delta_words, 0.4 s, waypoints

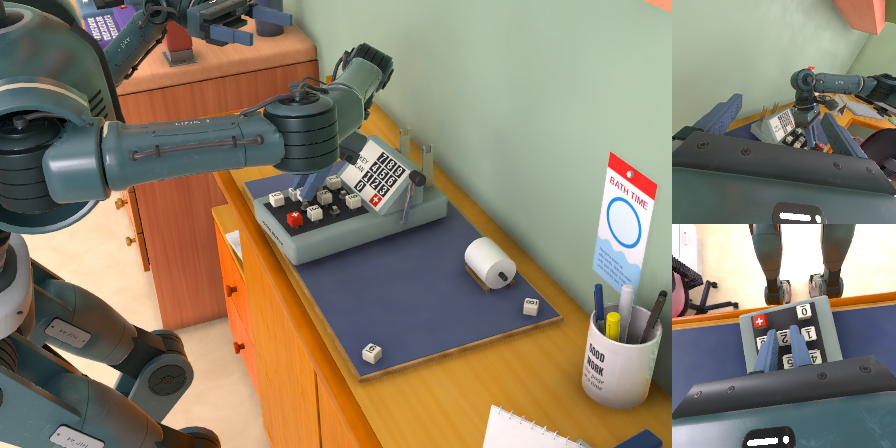R -78 667 1132, -51 82 -27, -46 1 89, 18. L -136 485 1343, 87 7 -48, -47 -7 -88, 110. Base. Camera 1524, -2 55 84, 100 4 0

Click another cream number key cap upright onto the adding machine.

R right 1 down 10 near 1 tipaway 0 close 8 L right 0 B500500500
